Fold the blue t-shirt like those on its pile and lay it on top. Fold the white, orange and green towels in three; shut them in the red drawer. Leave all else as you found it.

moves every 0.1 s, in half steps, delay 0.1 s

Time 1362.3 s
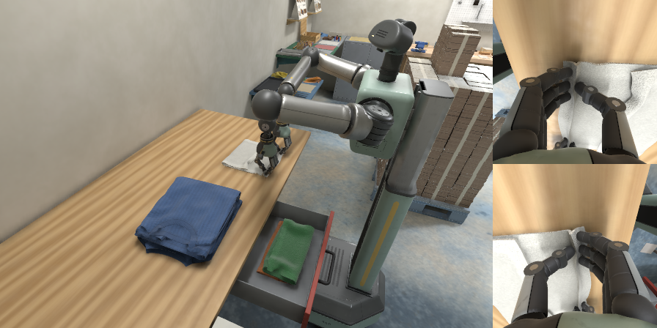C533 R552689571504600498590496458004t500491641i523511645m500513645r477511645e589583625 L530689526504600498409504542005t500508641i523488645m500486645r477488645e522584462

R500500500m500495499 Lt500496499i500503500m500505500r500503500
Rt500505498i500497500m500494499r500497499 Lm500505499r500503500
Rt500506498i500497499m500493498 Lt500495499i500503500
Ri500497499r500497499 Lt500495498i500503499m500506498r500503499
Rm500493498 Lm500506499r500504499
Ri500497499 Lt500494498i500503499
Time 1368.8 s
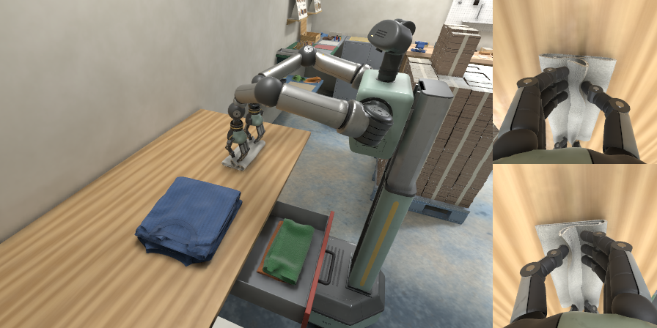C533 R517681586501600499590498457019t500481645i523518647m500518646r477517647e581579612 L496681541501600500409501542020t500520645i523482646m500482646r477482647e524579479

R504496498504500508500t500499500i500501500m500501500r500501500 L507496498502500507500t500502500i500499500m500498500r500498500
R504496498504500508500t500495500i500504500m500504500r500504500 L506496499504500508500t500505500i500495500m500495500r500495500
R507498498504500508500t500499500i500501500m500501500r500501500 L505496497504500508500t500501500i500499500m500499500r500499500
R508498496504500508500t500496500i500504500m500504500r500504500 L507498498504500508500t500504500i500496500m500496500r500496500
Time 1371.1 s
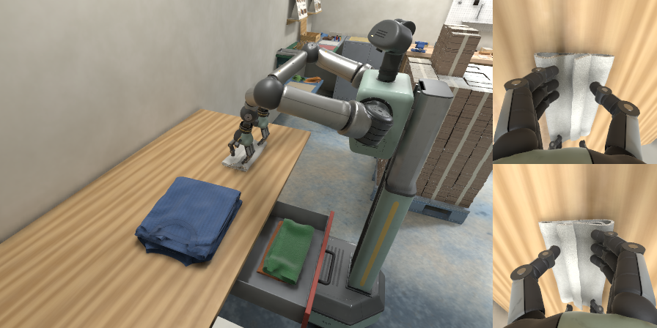C533 R519681585483598508589519458048t500467645i523533647m500533647r477532647e586576618 L498681540483598508411481542049t500533645i523467647m500467647r477467647e523577469

R504502495502500504500t500505500i500495500m500495500r500494500 L509502502t500495500i500505500m500505500r500505500
R504502495t500505500i500495500m500495500r500495500 L509502502500500503500t500495500i500505500m500505500r500505500
R504502495502500504500t500505500i500495500m500495500r500495500 L506502502502500504500t500495500i500505500m500505500r500505500
R503504493t500505500i500495500m500495500r500495500 L506502502t500495500i500505500m500505500r500505500
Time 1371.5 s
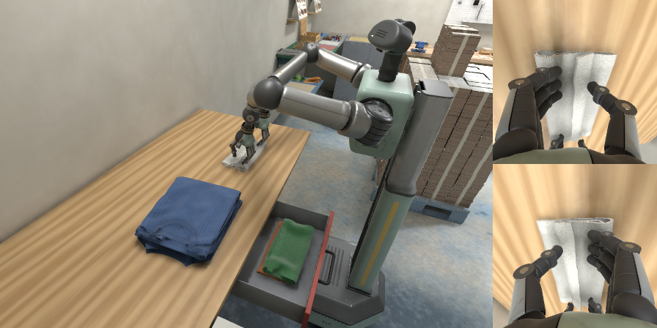C533 R519682584481598509588521458038t500472645i523527647m500528647r477526647e585577618 L499682541481598509411479541039t500529645i523473647m500472647r477473647e523578469

R505504494t500505500i500495500m500495500r500495500 L507504501t500498500i500501500m500501500r500501500
R502510497498500496500t500505500i500495500m500495500r500496500 L504510501498500496500t500494498i500503499m500503499r500504499
R501516498495500491500t500502500i500499500m500499500r500498500 L502516501495500491500t500498500i500503500m500503500r500503500
R500518500494500488500t500507498i500497499m500497499r500496499 L500518500494500488500t500496500i500505500m500505500r500505500
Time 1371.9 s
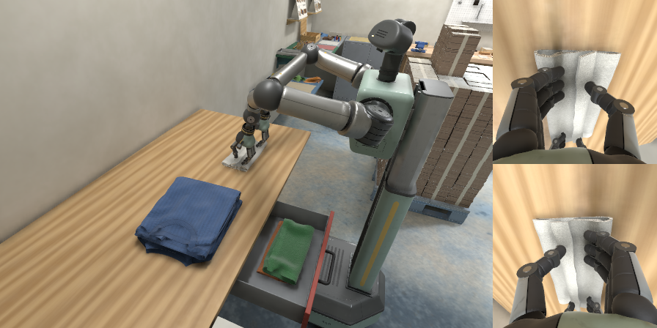C533 R520684583482598508589520458027t500477645i523522647m500522647r477521647e585578618 L500683541482598508411480542030t500524644i523476646m500476646r477477646e523579470

R500516503494500488500t500501500i500498500m500498500r500499500 L502518501494500488500t500501500i500499500m500499500r500500501
R499510502495500491500t500504499r500498499 L499510502496500492500t500495499i500502499m500502499r500502499
R499504502498500493500t500504499i500497500m500498500r500497500 L499504502498500496500t500493498i500503499m500503499r500504499
R496504502t500503499i500499500r500499500 L496504502498500496500t500495499i500502500m500502500r500503499
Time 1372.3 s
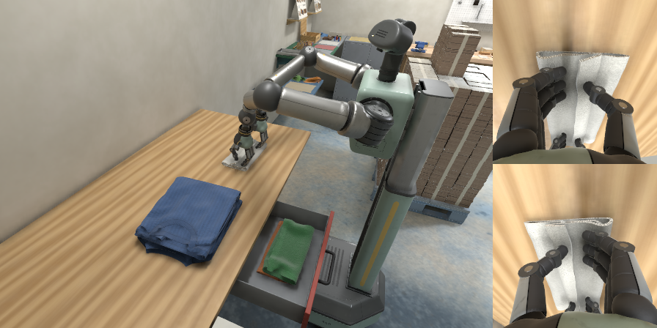C533 R519686583490599504590511458022t500480644i523520646m500520646r477519646e583581616 L500686541490599505410489542026t500522644i523479646m500478646r477480646e523581473

R496504502500500497500t500498500i500501500m500501500r500501500 L494504501t500502501i500499501m500499501r500498501
R495502503498500496500t500493501i500505500m500504500r500506500 L494504501498500499500t500507502i500496501m500496501r500495501
Rt500495501i500502500m500502500r500503500 L494504501497500498500t500506502i500497501m500498501r500496501
R496504502498500499500t500492501i500505500m500505500r500506500 L494504501498500496500t500509501i500494501m500494501r500493501
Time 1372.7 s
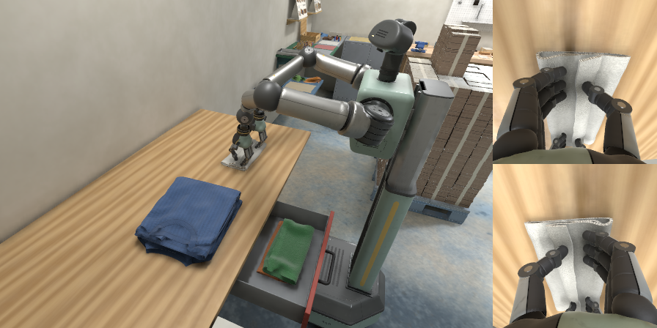C533 R518686583493600503590508457025t500479644i523521646m500522646r477521646e582581615 L499686542492600503410492542026t500522644i523478646m500478646r477479646e523582475

R496504502500500497500t500494501m500503501r500504501 L496504502t500506501i500497501m500497501r500496501
R495502503498500496500t500490501i500507501m500507501r500508501 L494504501498500499500t500509500i500494500m500494500r500492500
R496502502t500492501i500505501m500504501r500505501 L494504501498500496500t500506500i500497500m500497500r500495500
R496504502500500497500t500490500i500508500m500507500r500508500 Lt500509500i500494500m500494500r500492500
